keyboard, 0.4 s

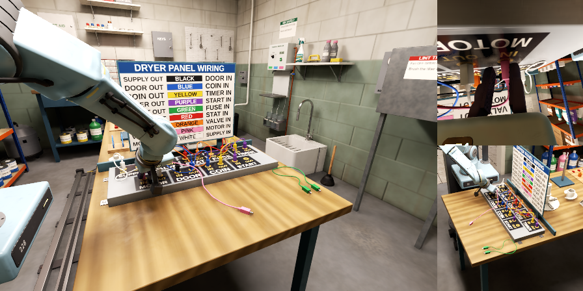R -232 307 559, -44 80 42, -70 -1 -71, 21. Base. Camera 358, 0 35 94, 100 -1 0

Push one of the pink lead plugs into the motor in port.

> d18 r48 s23 k4 q1 l4
